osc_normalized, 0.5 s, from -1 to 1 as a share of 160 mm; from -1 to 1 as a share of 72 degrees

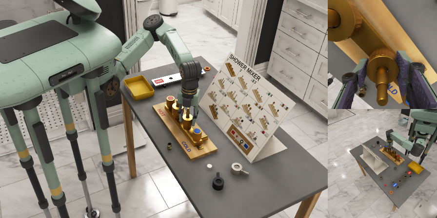R 422 -313 92, 0 -1 -100, 49 -87 0, 44. Base. Camera -396 -980 1022, 55 54 -64, 70 -71 0

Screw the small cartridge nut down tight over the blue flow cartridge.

[0.000, 0.000, 0.000, 0.000, 0.000, -0.513, 0.43, 0.000, 0.000, 0.000]
